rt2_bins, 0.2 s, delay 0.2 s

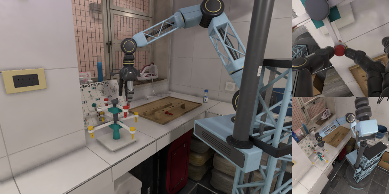R 436 496 243, 2 1 -100, 100 -5 1, 19, tips 0 -24 176, 30 94 177, 0 18 177, -30 95 177. Base. Camera -460 728 503, 90 -34 -27, -35 -94 1

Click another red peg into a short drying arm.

0 128 128 128 129 129 128 219 128 127 128 128 128 128 128 129 128 128 128 128 128 128 128
